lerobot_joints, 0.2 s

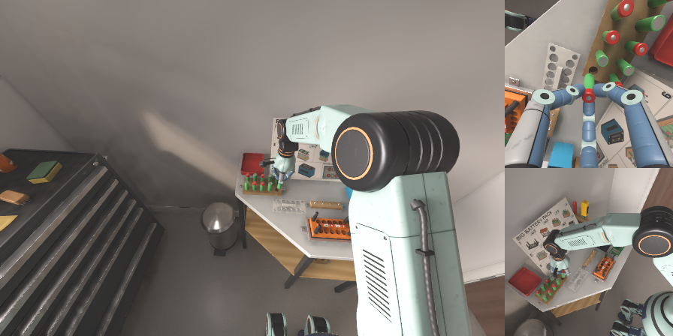R joints -13 33 84 -2 55 24, 538 124 114, 0 0 -100, 99 -17 0, 13, tips 0 -14 146, 12 7 146, -13 8 146. Torso joints 253. Base. Camera 54 216 681, 69 5 -72, 7 -100 0
{"j1.pos": -12.6, "j2.pos": 32.6, "j3.pos": 83.6, "j4.pos": -2.1, "j5.pos": 54.9, "j6.pos": 23.6, "grip.pos": 9, "thumb_x.pos": 0.0, "thumb_y.pos": -14.4, "thumb_z.pos": 146.3, "index_x.pos": 12.4, "index_y.pos": 7.1, "index_z.pos": 146.0, "middle_x.pos": -13.2, "middle_y.pos": 7.8, "middle_z.pos": 146.1, "t1.pos": 252.7, "forward.pos": 0.0, "left.pos": 0.0, "turn_left.pos": 0.0}

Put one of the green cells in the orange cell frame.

{"j1.pos": -10.8, "j2.pos": 25.9, "j3.pos": 90.8, "j4.pos": -1.8, "j5.pos": 54.5, "j6.pos": 21.6, "grip.pos": 0, "thumb_x.pos": 0.0, "thumb_y.pos": -6.8, "thumb_z.pos": 143.0, "index_x.pos": 2.7, "index_y.pos": 1.5, "index_z.pos": 140.9, "middle_x.pos": -3.3, "middle_y.pos": 2.2, "middle_z.pos": 141.0, "t1.pos": 252.7, "forward.pos": 0.0, "left.pos": 0.0, "turn_left.pos": 0.0}
